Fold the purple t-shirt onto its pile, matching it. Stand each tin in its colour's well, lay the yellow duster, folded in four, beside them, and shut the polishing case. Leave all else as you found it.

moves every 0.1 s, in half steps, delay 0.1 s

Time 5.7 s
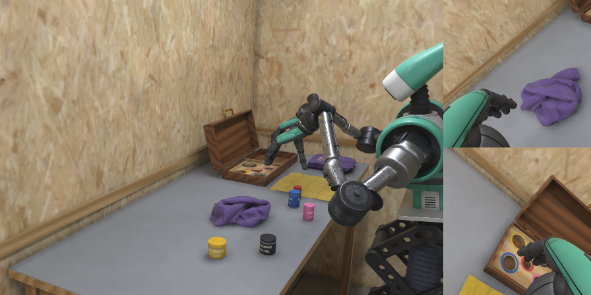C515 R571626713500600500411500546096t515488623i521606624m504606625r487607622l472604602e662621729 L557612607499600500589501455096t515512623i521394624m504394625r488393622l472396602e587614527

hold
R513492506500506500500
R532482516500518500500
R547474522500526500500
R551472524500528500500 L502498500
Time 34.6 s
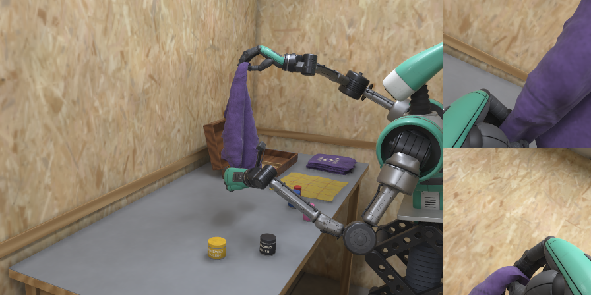C515 R522540649416553511447415507000t518547621i520563627m504560627r488553622l472554609e633559702 L517634636511542590599500487000t515462625i522450626m505452626r488453622l472451609e605652556

hold
hold
Lt504465482
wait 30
R502498504 L499494496498500502500
R505498507 L497488492497500504500
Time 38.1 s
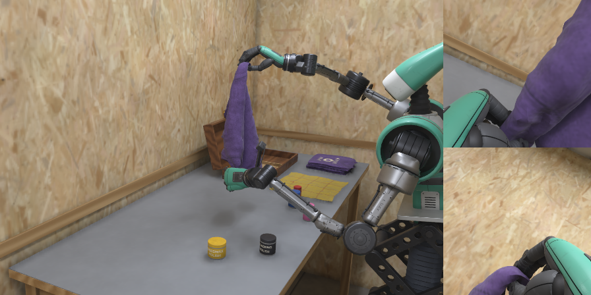C515 R522540649416553511447415507000t518547621i520563627m504560627r488553622l472554609e633559702 L517634636511542590599500487000t515461625i522451625m506452626r488453622l472451609e605652556

R510498517500500498500 L492478485493500509500
R513498527499502496500 L487470477492500513500
R516498534499504496500 L484458470488500518500
R519498536499504496500 L484452466486500520500
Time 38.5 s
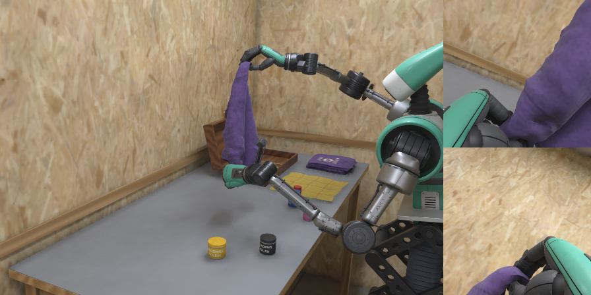C515 R523540652417554511446416507000t518547621i520563627m504560627r488553622l472554609e634559704 L516631634509546588599504487000t515461625i522451625m506452626r488453622l472451609e603650554

R521498538499504496500e521492525 L484448466485500522500
R521498538499504496500 L484448468485502522500
R521500536497504494500 L484446468485502522500
R518502534 L484446468485500522500
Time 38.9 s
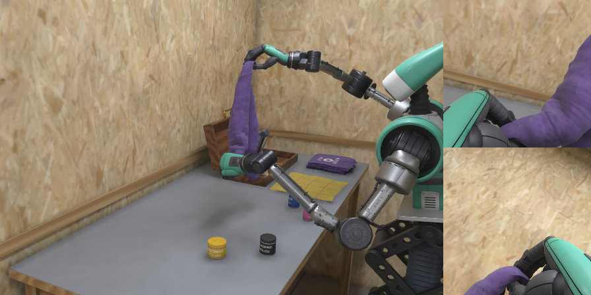C515 R527540660419557514444418509000t518547621i520563627m504560627r488553622l472554609e638558710 L512621626501556583597519486000t515461625i522451625m506452626r488453622l472451609e598646550

R516504532499502496500 L484446470485500522500
R516504532499504494500 L484444472485500522500
R516506530499504494500 L487444473485500522500
R516506530499504496500 L487444473485500522500
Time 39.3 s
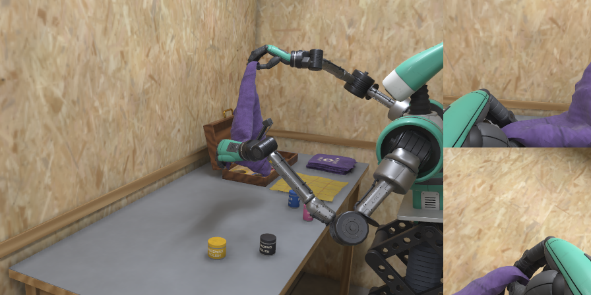C515 R531541667421560515441420511000t518546621i520563627m504560627r488553622l472554609e642559714 L508610620492564576593532483000t515461625i522451625m506452626r488453622l472451609e593640546

R516508528499504496500 L489444475487500522500
R514508528499504494500e518496516 L489442477487500522500
R513508527499504494500 L489440477484500520500
R513508525499504496500 L489440479484500520500
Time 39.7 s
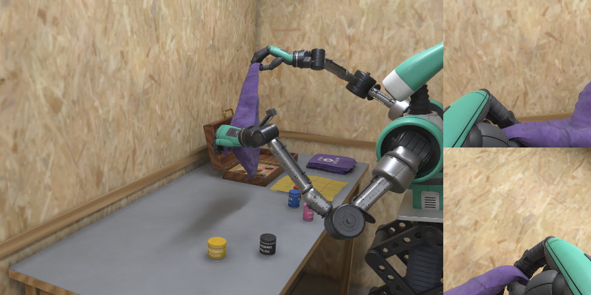C515 R534543673424563517439422514000t518546621i520563627m504560627r488553622l472554609e645560718 L505599614481570569587544479000t515461625i522451625m506452626r488453622l472451609e589633543

R513512525499504496500 L492442481486500520500
R511512523499504496500 L490440481487500522500
R511512523499504496500 L490440481487500522500
R511512521499502496500 L492440483487500522500
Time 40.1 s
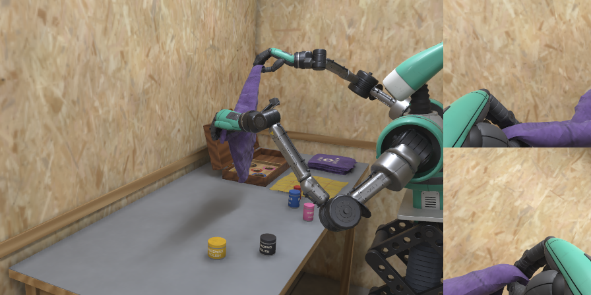C515 R537545678426565518437424516000t518546621i520563627m504560627r488553622l472554609e648560721 L502586610471573562580554474000t515461625i522451625m506452626r488453622l472451609e585626541

R512514519499502496500 L494440485486500520500
R510514519497504494500 L494438487486500520500
R508516517 L495438489486500520500
R508518515499504496500 L495438489486500520500
